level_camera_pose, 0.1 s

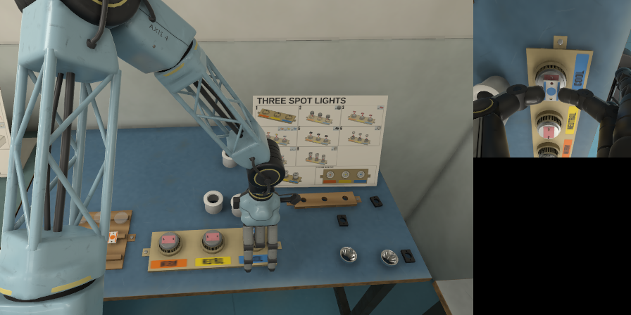R 71 808 490, 0 100 0, 6 0 -100, 17, tips 0 -22 158, 30 101 173, 0 18 160, -30 100 173. Base. Camera 873, 2 72 69, 100 -2 0
R518702373500600500506500400017t500500500i500500500m500500500r500500500 B500500500

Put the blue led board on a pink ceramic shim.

R518703372501600500506500400003t500502499m500496498
